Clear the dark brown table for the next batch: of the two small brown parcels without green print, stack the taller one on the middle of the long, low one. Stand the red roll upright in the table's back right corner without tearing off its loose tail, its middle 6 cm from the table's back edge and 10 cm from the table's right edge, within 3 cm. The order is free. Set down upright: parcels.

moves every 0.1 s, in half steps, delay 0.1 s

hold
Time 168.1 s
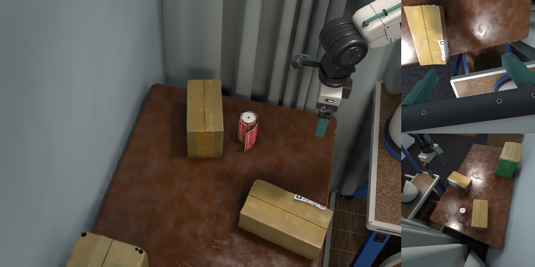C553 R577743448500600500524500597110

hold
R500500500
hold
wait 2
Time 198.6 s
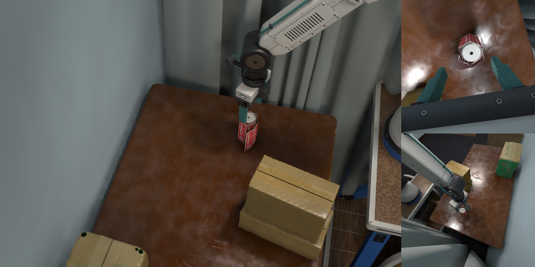C553 R540788488500600499554500584076

hold
R500500500
hold
hold
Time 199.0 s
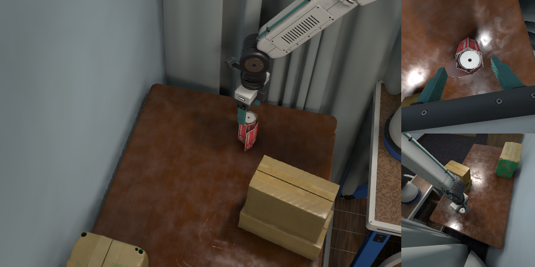C553 R539790489500600500554500584076

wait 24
R500512500500496500500
R503524501500494500500
R503540501500496500500
R500552500500498500497
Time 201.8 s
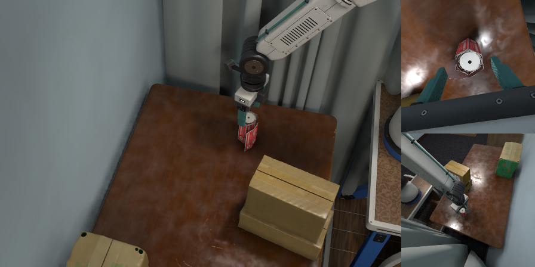C553 R540794489500600500552500585076

R500560500500498500500
R500556500
R500542500
R500526500
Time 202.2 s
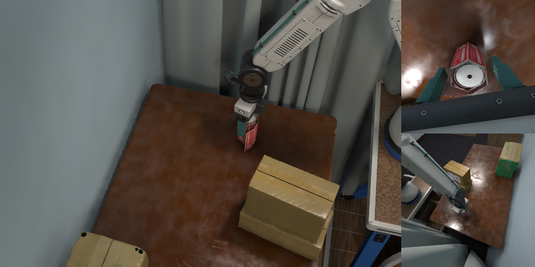C553 R540807489500600500551500586073

R500512500500500500497
R500506500
R500502500500500500497
hold
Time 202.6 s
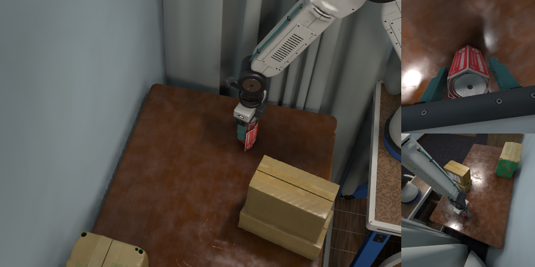C553 R540809489500600500551500586067

R500498500500500500497
hold
R500500500500500500497
hold
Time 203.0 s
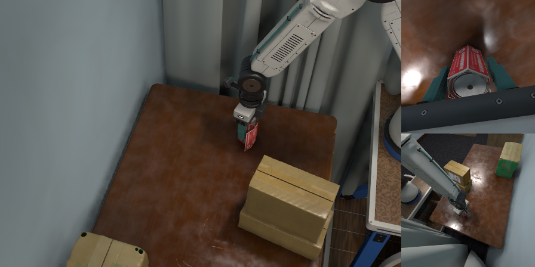C553 R540809489500600500551500586061

R500500500500500500497
hold
R500500500500500500497
hold
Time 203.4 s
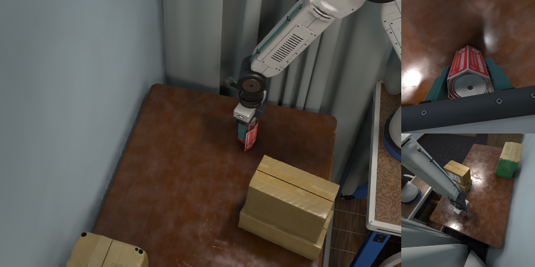C553 R539809489500600500551500586055

R500500500500500500497
hold
hold
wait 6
R500490500
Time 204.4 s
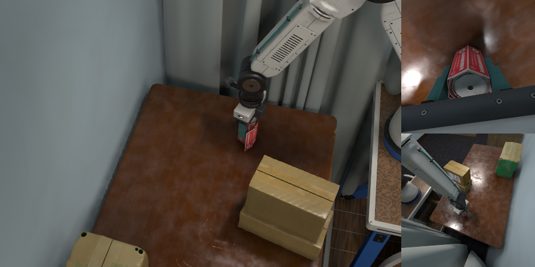C553 R539809489500600500551500586054

R497480502
R479466511
R458460519
R435468528500498500500
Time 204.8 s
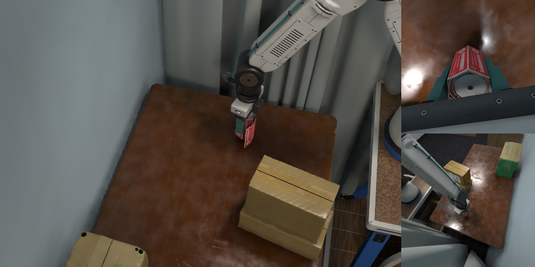C553 R535803491500600500551500586054

R418480534500496500500
R411490539500496500500
R410496541501496502500
R412500540501496502500
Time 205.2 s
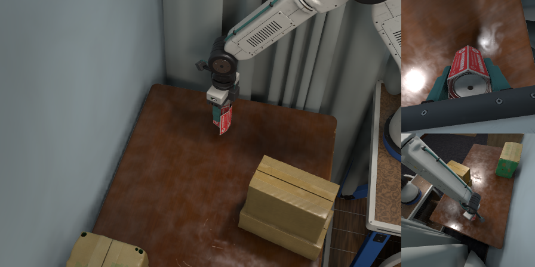C553 R516800499500600500549500587054

R411500539500496500500
R409500540500496500500
R409502540501496502500
R411504539501496502500
